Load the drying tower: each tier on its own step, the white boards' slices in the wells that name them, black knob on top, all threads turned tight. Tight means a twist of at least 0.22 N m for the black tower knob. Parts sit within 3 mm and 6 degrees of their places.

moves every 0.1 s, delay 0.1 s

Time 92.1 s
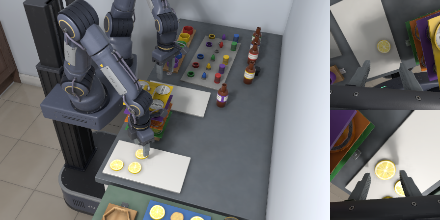C544 R482747451500600500552500414056e439626470 L504721525500600500431500428057e476623588

L507543520500509499500
L504535515500507499500
L502523509500504500500
L501512505500502500500
L500503502
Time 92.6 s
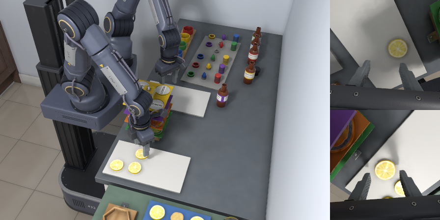C544 R482747451500600500552500414056e439626470 L507741534500600500421500439057e484626583

hold
hold
R500508501
R500516501499500500497
R500518501
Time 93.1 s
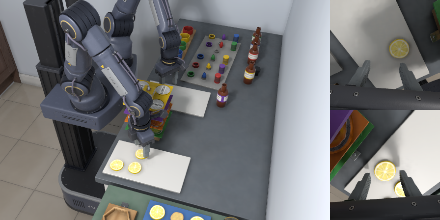C544 R482750451500600500552500414056e441626470 L508742534500600500420500439057e484627583

R499514501
R498508501
R499502501
hold
R500499501500500499497
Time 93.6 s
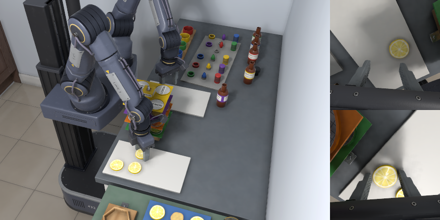C544 R482755451500600500552500414053e447629468 L508742534500600500420500439057e484627583

hold
R499499500500500500497
hold
R499497501
R499487500500500500497
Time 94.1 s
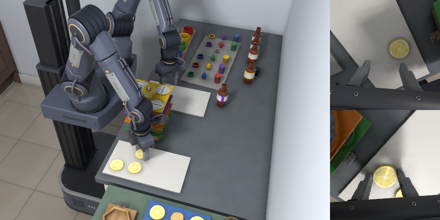C544 R482755451500600500552500414049e446629468 L508742534500600500420500439057e484627583

R499474498
R500459496
R501449496500500500497
R504444499
R507444503
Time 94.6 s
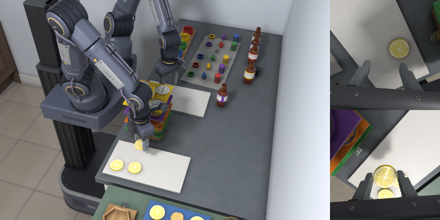C544 R483736449501600500552500414047e432624471 L508742534500600500420500439057e484627583

R510446509
R513448514
R517451521
R519457528
R521465537
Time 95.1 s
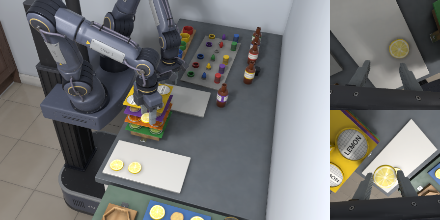C544 R490708456501600500552499414046e418623472 L508742534500600500420500439057e484627583

R522473543
R520484548
R518494552
R512505553
R507514549
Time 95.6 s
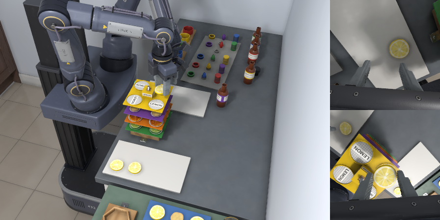C544 R501698480500600500552499414046e424622475 L508742534500600500420500439057e484627583

R501519537
R497518523
R497510510
R498503504
R499500501
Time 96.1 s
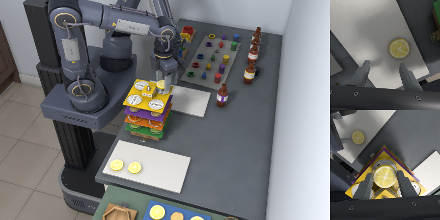C544 R501706495500600500552500414046e429622478 L508742535500600500420500439057e484627583

hold
R499500500
R499506500
R499511500
R499512500
R499510500500500500509
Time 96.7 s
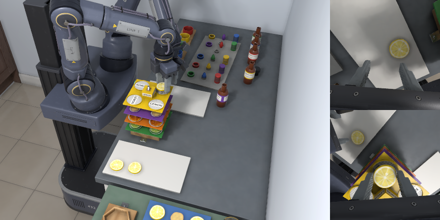C544 R502710494500600500552500414046e430622478 L508742534500600500420500439057e484627583

hold
R499501501
hold
hold
hold
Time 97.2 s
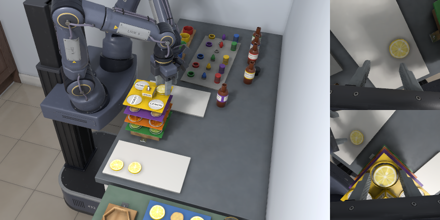C544 R501712494500600500552500414055e431622478 L508742534500600500420500439057e484627583

R499497500
R499488498500502500500
R498479493500505500500
R495473480499511500500
R492473468499516500500
